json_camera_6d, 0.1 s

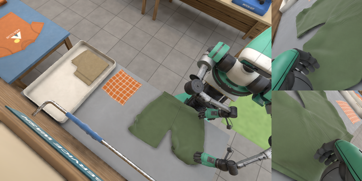R 542 222 1221, -6 41 91, -98 -17 2, 51, tips 15 14 124, 21 80 126, 4 80 125, -13 81 122, -28 82 110. L 461 472 1096, -7 40 91, 90 42 -12, 51, tips 15 -14 125, 21 -80 125, 4 -80 126, -13 -81 122, -28 -83 109. Base. Camera 1234, 6 -41 -91
{"right": {"position": [0.542, 0.222, 1.221], "rotation": [-0.164, 0.896, -0.413, -0.985, -0.173, 0.017], "gripper": 0.051, "thumb": [0.015, 0.014, 0.124], "index": [0.021, 0.080, 0.126], "middle": [0.004, 0.080, 0.125], "ring": [-0.013, 0.081, 0.122], "little": [-0.028, 0.082, 0.110]}, "left": {"position": [0.461, 0.472, 1.096], "rotation": [0.430, -0.815, 0.388, 0.900, 0.419, -0.118], "gripper": 0.051, "thumb": [0.015, -0.014, 0.125], "index": [0.021, -0.080, 0.125], "middle": [0.004, -0.080, 0.126], "ring": [-0.013, -0.081, 0.122], "little": [-0.028, -0.083, 0.109]}, "base": [0.000, 0.000, 0.000]}

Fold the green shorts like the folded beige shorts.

{"right": {"position": [0.541, 0.227, 1.234], "rotation": [-0.164, 0.896, -0.413, -0.985, -0.173, 0.017], "gripper": 0.051, "thumb": [0.015, 0.014, 0.124], "index": [0.021, 0.079, 0.126], "middle": [0.004, 0.080, 0.125], "ring": [-0.013, 0.080, 0.122], "little": [-0.028, 0.082, 0.110]}, "left": {"position": [0.460, 0.478, 1.111], "rotation": [0.430, -0.815, 0.388, 0.901, 0.418, -0.119], "gripper": 0.052, "thumb": [0.015, -0.013, 0.125], "index": [0.021, -0.080, 0.125], "middle": [0.004, -0.079, 0.126], "ring": [-0.013, -0.081, 0.122], "little": [-0.028, -0.083, 0.109]}, "base": [0.000, 0.000, 0.000]}
